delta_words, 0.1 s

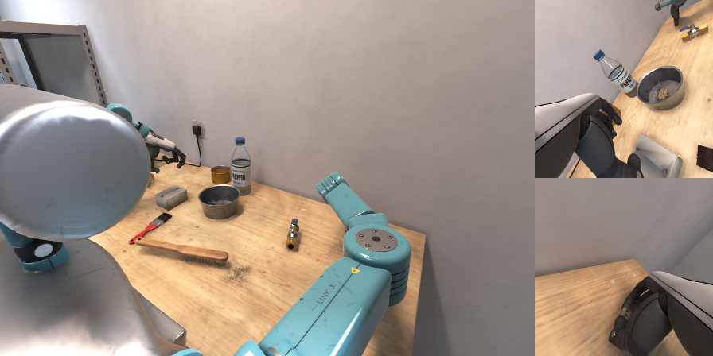R 280 501 600, 3 98 21, 99 0 -14, 5, tips 18 32 106, 18 61 108, 7 43 64. L -337 364 776, 0 100 0, -84 0 -54, 36, tips 15 -12 112, 15 -82 113, 6 -44 74. Camera 501, 0 45 89, 100 0 0

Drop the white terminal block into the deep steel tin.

R up 12 close 2t500501499i501496498m500501501 L right 0 close 1t500500499i500500499m500500499
